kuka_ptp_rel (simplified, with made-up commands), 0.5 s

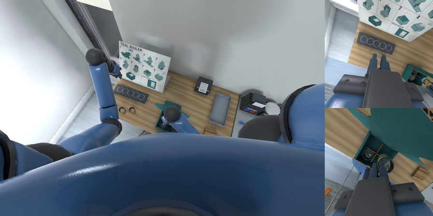R joints -38 -19 128 -7 -103 21, 293 -81 952, 15 -4 -99, 26 -96 8, 8. L joints 2 20 108 7 -111 -18, 575 204 1083, 28 -10 -95, -33 -94 0, 14. Torso joints 797. Base. Camera 87 -7 1697, 37 -5 -93, -12 -99 0

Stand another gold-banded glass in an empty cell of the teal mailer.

R: PTP_REL {A1 4.79, A2 0.41, A3 -8.86, A4 0.77, A5 8.98, A6 -4.15}
R: GRIP(6.2)
